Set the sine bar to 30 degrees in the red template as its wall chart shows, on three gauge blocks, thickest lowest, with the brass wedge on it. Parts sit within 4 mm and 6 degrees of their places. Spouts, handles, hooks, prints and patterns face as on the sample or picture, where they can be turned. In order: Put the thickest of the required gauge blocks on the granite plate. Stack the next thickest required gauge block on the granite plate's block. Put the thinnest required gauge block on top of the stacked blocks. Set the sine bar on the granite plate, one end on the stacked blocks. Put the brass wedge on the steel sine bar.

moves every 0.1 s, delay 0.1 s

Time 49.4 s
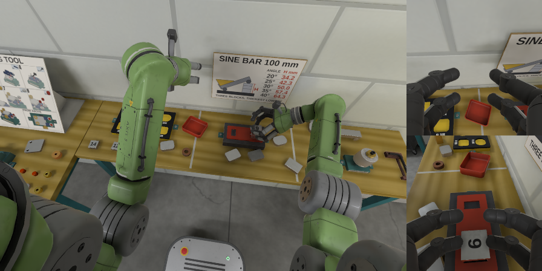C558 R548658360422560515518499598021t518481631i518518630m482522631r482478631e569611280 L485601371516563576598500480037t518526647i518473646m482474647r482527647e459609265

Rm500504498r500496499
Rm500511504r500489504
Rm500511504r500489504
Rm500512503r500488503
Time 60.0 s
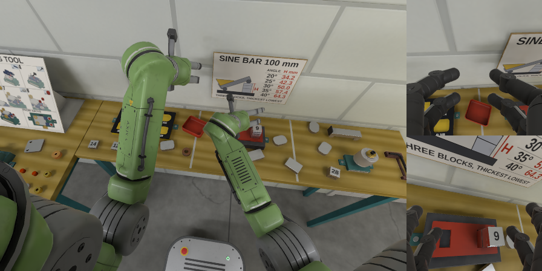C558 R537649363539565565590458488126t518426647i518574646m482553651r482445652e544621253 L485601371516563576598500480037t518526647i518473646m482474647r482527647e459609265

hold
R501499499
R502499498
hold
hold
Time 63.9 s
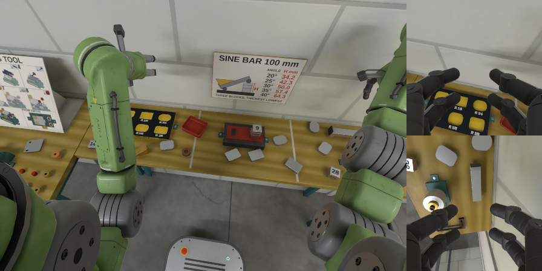C558 R640623359524597505516491598040t518472647i518528647m482528647r482472647e586586293 L451601374494563577600500507037t518526647i518473646m482474647r482527647e454615271

R506554504
R501555502
R498552500
R498547500
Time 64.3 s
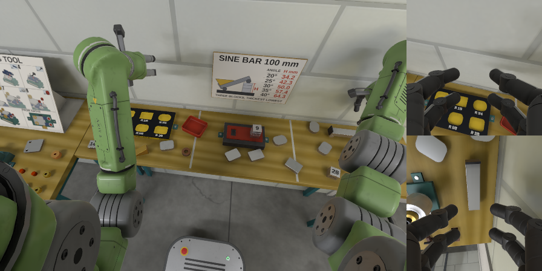C558 R645645361524597504515492599040t518472647i518528647m482528647r482472647e588595294 L451601374494563577600500508037t518526647i518473646m482474647r482527647e454615271

R498536500
R498525500
R499512500
hold
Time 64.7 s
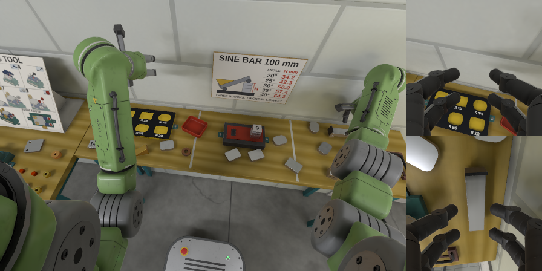C558 R645661361525597505515492599040t518472647i518528647m482528647r482472647e588601293 L451601374494563577600500508037t518526647i518473646m482474647r482527647e454615271

hold
hold
hold
R498499499
L498499499
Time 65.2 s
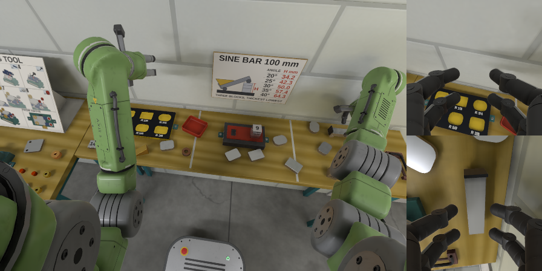C558 R645662362525597505515491599040t518472647i518528647m482528647r482472647e588602293 L451601374494563577600500508037t518526647i518473646m482474647r482527647e454615271

R498499499
L498500499
hold
hold
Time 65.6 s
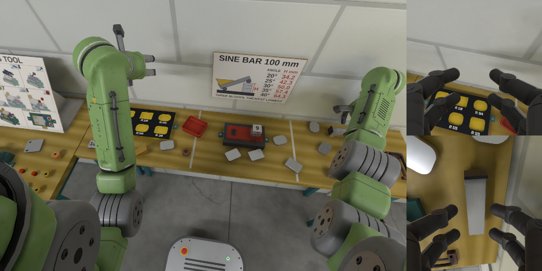C558 R644662362525597505515491599040t518472647i518528647m482528647r482472647e588602293 L450601375494563577600500508037t518526647i518473646m482474647r482527647e454615271

R500507499 L499499499
R501515499
R502518499
R502517500500499499500
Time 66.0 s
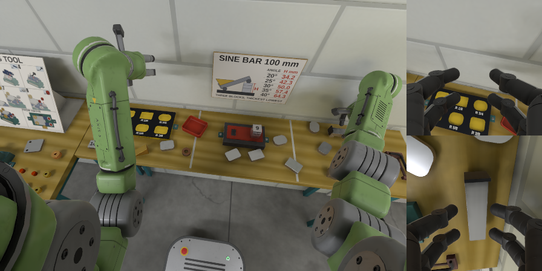C558 R645666362525597505515491599040t518472647i518528647m482528647r482472647e588603293 L450601375494563577600500508037t518526647i518473646m482474647r482527647e454615271

R502514500
R500510499
R500504499
hold
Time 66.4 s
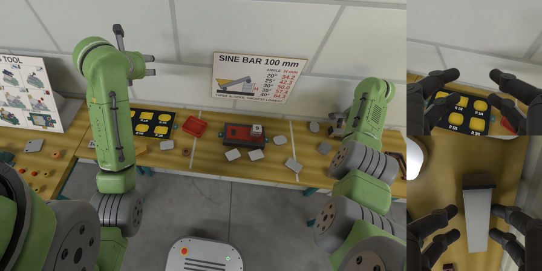C558 R646672362526597505514492599040t518472647i518528647m482528647r482472647e588604294 L450601375494563577600500508037t518526647i518473646m482474647r482527647e454615271

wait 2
Rt500505500i500495500m500494500r500506500
Rt500511500i500489500m500489500r500511500
Rt500503500i500495499m500495499r500505499
Rt500507497i500487495m500486494r500513495
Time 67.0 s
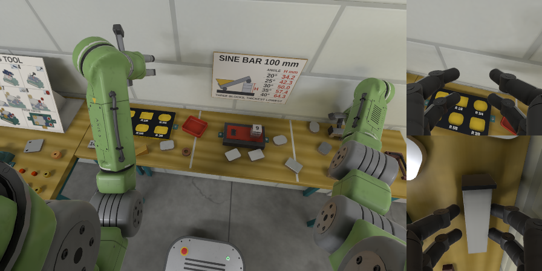C558 R646672362526597505514491599031t518477647i518524647m482524647r482477647e588604294 L450601375494563577600500508037t518526647i518473646m482474647r482527647e454615271

Rt500514493i500477489m500476488r500523489
Rt500520490i500471486m500470485r500530485
hold
R499497499500500500500t500519492i500473488
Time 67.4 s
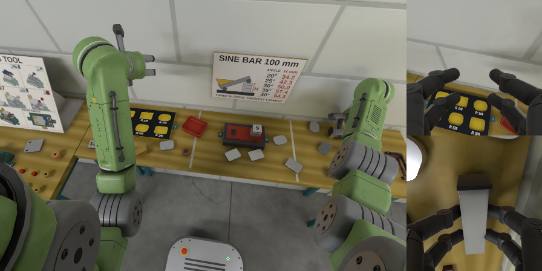C558 R646672362525597505514492599024t518480645i518520645m482520645r482480645e588604294 L450601375494563577600500508037t518526647i518473646m482474647r482527647e454615271

hold
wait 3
R498496499
R498495499
hold
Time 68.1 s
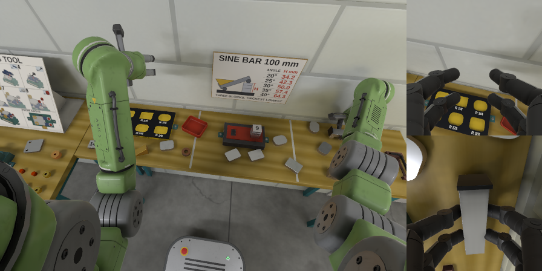C558 R646672362525597504514492599024t518480645i518520645m482520645r482480645e588604294 L450601374494563577600500508037t518526647i518473646m482474647r482527647e454615271

hold
hold
R499488499
R498477499
R495466498
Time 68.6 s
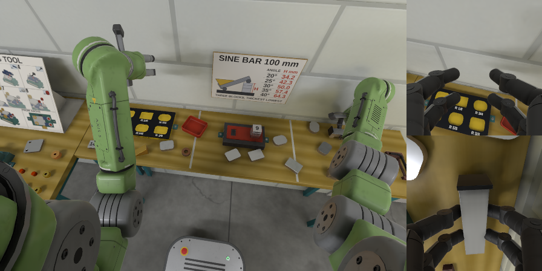C558 R646671362525597505514492599024t518480645i518520645m482520645r482480645e588603294 L450601374494563577600500508037t518526647i518473646m482474647r482527647e453615271

R488459495500500499500
R475457491500500497500
R462463487499500496500
R450475485499500495500
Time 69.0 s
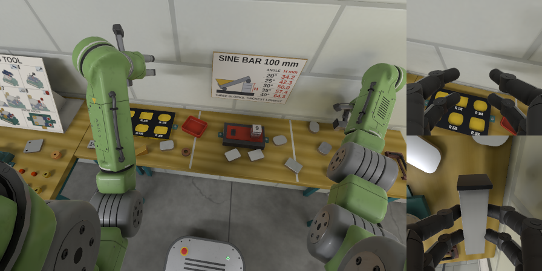C558 R641656360527596505514491599024t518480645i518520645m482520645r482480645e584603291 L450601374494563577600500508037t518526647i518473646m482474647r482527647e453615270

R444484484499500494500
R442490485498500493500
R442491488498500493500
R441491491498500492500e469510487
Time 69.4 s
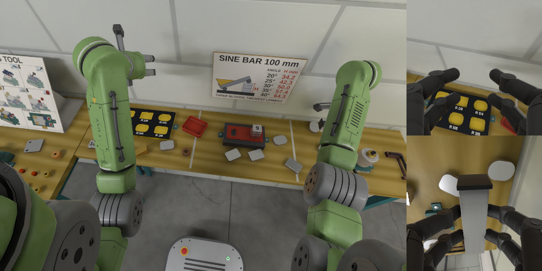C558 R620648354536593504512490599024t518480645i518520645m482520645r482480645e570609282 L450601375494563577600500508037t518526647i518473646m482474647r482527647e454615271

R441491493498500492500
R441491495498500492500
R441490496498500492500
R440491497498500492500
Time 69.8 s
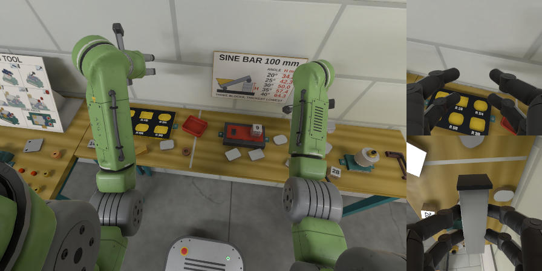C558 R596644352547588503511491599023t518480645i518520645m482520645r482480645e557611276 L450600375494563577600500508037t518526647i518473646m482474647r482527647e454614271

R440490498498500491500
R441490501498500491500
R441490504499500492500
R442490508499500492500
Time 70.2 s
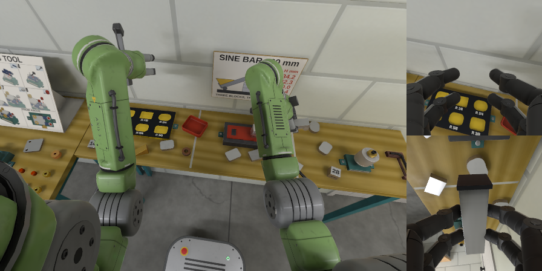C558 R572641351558582501510492599023t518480645i518520645m482520645r482480645e546608276 L450600375494563577600500508037t518526647i518473646m482474647r482527647e454614271

R443492512498499492500
R447498516498499493500
R452506518499500494500
R467518513500500496500
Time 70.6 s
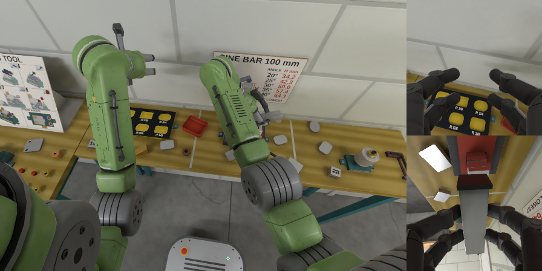C558 R549638357567574500508493599023t518480645i518520645m482520645r482480645e534600285 L451600375494563577600500508037t518526647i518473646m482474647r482527647e454614271

R482528506500499498500
R495527500
R501519498
R502510498
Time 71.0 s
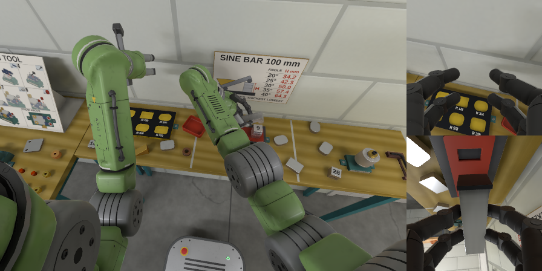C558 R539648360571571499508494600023t518480645i518520645m482520645r482480645e528600290 L451600374494563577600500508037t518526647i518473646m482474647r482527647e455614271

R501502499501500500500
R500498499
hold
hold
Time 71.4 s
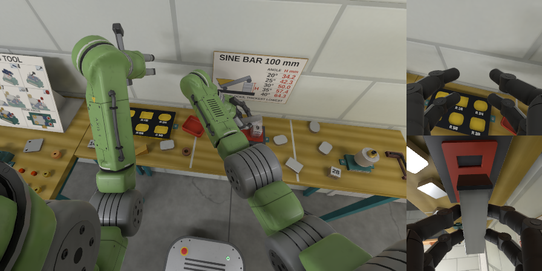C558 R539651360571571500508493599023t518480645i518520645m482520645r482480645e527601290 L451600375494563577600500508037t518526647i518473646m482474647r482527647e454614271

hold
R501498498
R502499498
R502500498t500519491m500472487
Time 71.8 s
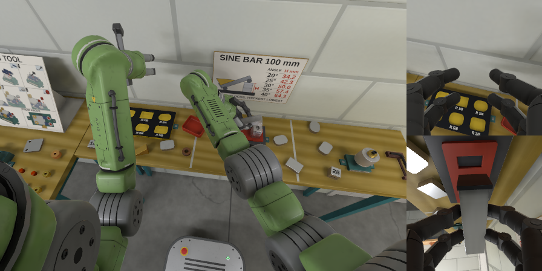C558 R539651360570571500508493599023t518480645i518520645m482520645r482480645e527602290 L451600375494563577600500508037t518526647i518473646m482474647r482527647e454614271

hold
hold
hold
R499504499500500501500e500495503 Le500496497
R499510499499500502500e500497504
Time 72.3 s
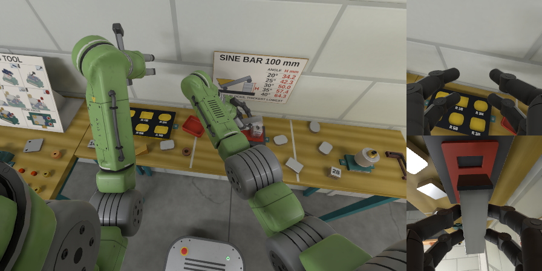C558 R540652360570571500508493599023t519480645i518520645m482520645r482480645e528602290 L451600375494563577600500508037t518526647i518473646m482474647r482527647e454614271

R499512499
R500511498
R500506499
R500505498
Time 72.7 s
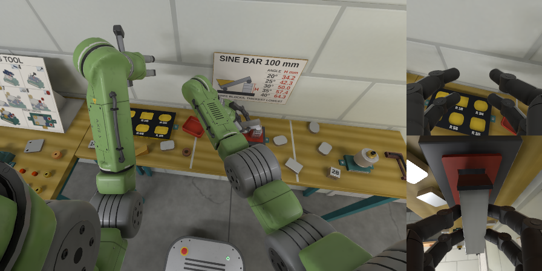C558 R539658360569572499508494600023t519480645i518520645m482520645r482480645e527603291 L451601375494563577600500508037t518526647i518473646m482474647r482527647e454615270

hold
hold
hold
Rt500494500i500508500m500508500r500492500
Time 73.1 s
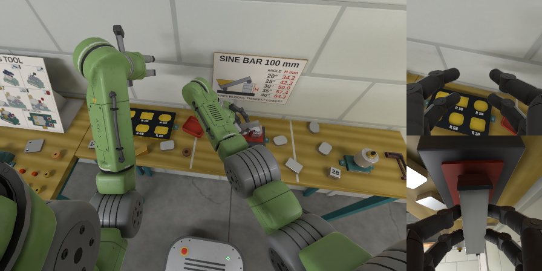C558 R539660360569572499508494600023t519480645i518520645m482520645r482480645e527604291 L451601375494563577600500508037t518526647i518473646m482474647r482527647e454615270

Rt500491500i500507499m500507499r500493499
Rt500490500
R501501498t500496501i500509500m500509500r500491500
Rt500501501i500507501m500507501r500493501
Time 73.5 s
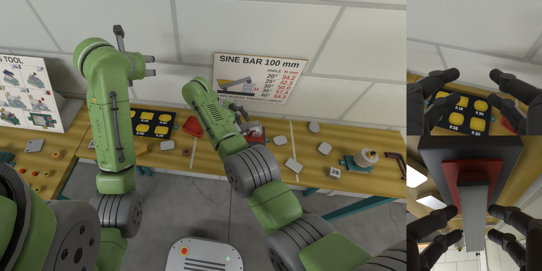C558 R539659361569572499508494600039t519471645i518526644m482526644r482474644e527604291 L451601375494563577600500508037t518526647i518473646m482474647r482527647e454615270

R501501499t500503501i500504502m500504502r500496502
Ri500501502
Rt500501501
hold
hold
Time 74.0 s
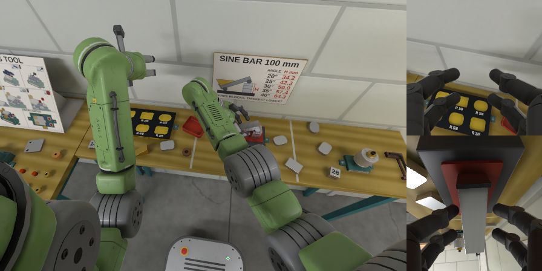C558 R539660361569572499508494600042t519474646i518531646m482532646r482469646e527604291 L451601375494563577600500508037t518526647i518473646m482474647r482527647e454615270

hold
R501492498 L501490499
R500483497 L501481499
R494475492501498500500 L501478498e500490513
R488473485500496500500 L501480498e500496516
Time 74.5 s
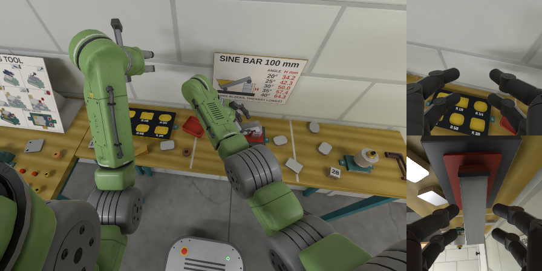C558 R539655360569572499507494600041t519474647i518531646m482531646r482469646e528603290 L451596375494563577600500507037t518526647i518473646m482474647r482527647e454613272

R481478478500494500500e498496491 L501488498e500498511
R477486475500492500500e495505477
R479492478500493500500
R486495484500495500500
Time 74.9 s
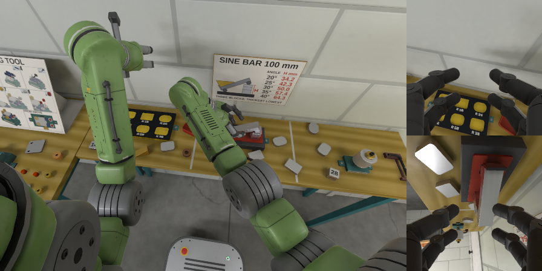C558 R530649352569572507497493600041t519474647i518531646m482531646r482469646e527604282 L451594375494563577600500508037t518526647i518473646m482474647r482527647e454613276

R494497492 L501498499
hold
R501500500
hold
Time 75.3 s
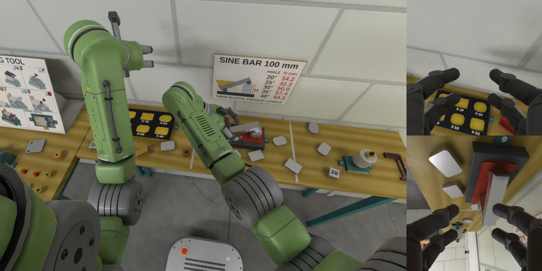C558 R528648349568572509494493600041t519474647i518531646m482531646r482469646e526604278 L451594375494563577600500508037t518526647i518473646m482474647r482527647e454612276

hold
hold
hold
L503499498
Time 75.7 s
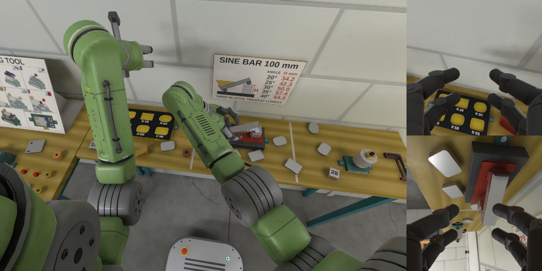C558 R528648349569572509494493600041t519474647i518531646m482531646r482469646e526604278 L451594375494563577600500508037t518526647i518473646m482474647r482527647e454612276

L503499498
hold
hold
B500502503
B499509515
